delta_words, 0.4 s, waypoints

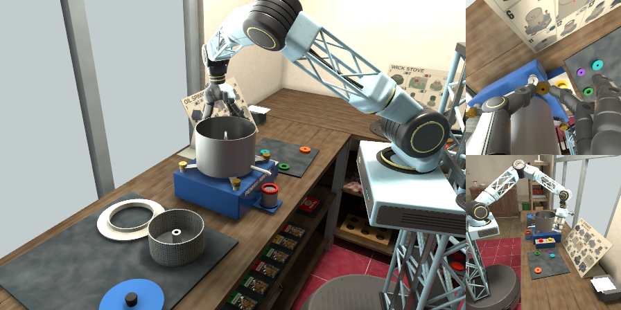R -38 563 1319, 8 100 -5, 88 -5 46, 21, tips 0 -24 176, 30 99 175, 0 20 178, -30 107 171. Base. Camera 755, 1 46 89, 100 -1 0

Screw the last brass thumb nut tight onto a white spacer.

R left 16 up 7 near 22 cw 3 close 15t500510497i500500500m500486495r500502499 B500500500
